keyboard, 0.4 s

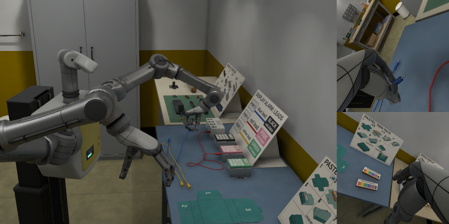R -52 508 844, 0 100 0, 99 0 -15, 104, tips 9 -10 133, 25 112 135, 6 113 135, -11 113 131. L 131 801 1798, -12 97 -23, 88 0 -47, 0, tips 18 -41 122, 20 -61 123, 7 -48 68, -11 -47 60. Base. Camera 886, 1 36 93, 100 -1 0

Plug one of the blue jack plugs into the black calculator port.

L> d27 r3 s7 e16 thumb -1 8 5 index -2 -8 7 middle 0 -1 -1 ring 0 -1 -1
